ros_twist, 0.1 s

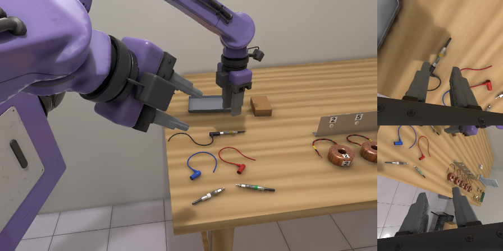R 409 80 291, 50 56 -66, 38 54 75, 40. L 504 405 94, -1 0 -100, 50 -87 0, 34. Camera 450 -255 494, -9 81 -57, 100 8 -4

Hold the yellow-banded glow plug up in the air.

right_twist: {linear: {x: -0.006, y: 0.009, z: 0.001}, angular: {x: 0.26, y: -0.06, z: -0.12}}
right_gripper: {position: 0.040}
left_twist: {linear: {x: 0.011, y: -0.009, z: -0.055}, angular: {x: 0.00, y: 0.00, z: -0.72}}
left_gripper: {position: 0.034}
